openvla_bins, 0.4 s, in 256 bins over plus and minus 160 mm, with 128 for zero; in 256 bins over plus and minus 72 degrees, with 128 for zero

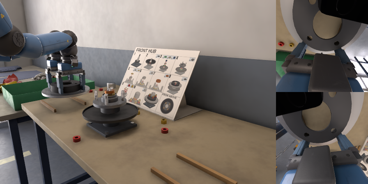R -302 -12 988, 0 96 27, 75 -18 63, 94. L -388 -39 1083, 0 96 27, -75 18 -64, 94. Base. Camera 341, -2 -96 -26

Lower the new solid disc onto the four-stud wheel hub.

163 111 85 129 128 128 254 163 110 86 128 128 128 254 128 128 128
